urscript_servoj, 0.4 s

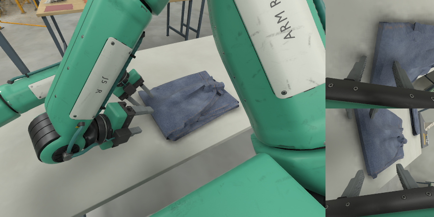R joints 136 -6 -122 121 -65 100 91, 396 -101 911, 27 -81 -52, 2 -54 84, 69. L joints 88 9 -87 82 109 -66 -114, 559 -160 832, -20 -52 -83, 1 -85 53, 56. Torso joints 449. Base. Head -26 46. Camera 128 -34 1241, 62 -30 -72, -43 -90 0
servoj([2.3759, -0.1088, -2.1283, 2.1152, -1.1262, 1.7472, 1.5962]) # right
rq_move(95) # right
servoj([1.5273, 0.1601, -1.5160, 1.4323, 1.9034, -1.1574, -1.9893]) # left
rq_move(126) # left
set_torso([0.449])
set_base([0.000, 0.000, 0.0000])
set_head([-0.4500, 0.7996])

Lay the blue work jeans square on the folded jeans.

servoj([1.5267, 0.1140, -1.5113, 1.3916, 1.8955, -1.1586, -1.9788]) # left
set_base([0.000, 0.000, 0.0002])
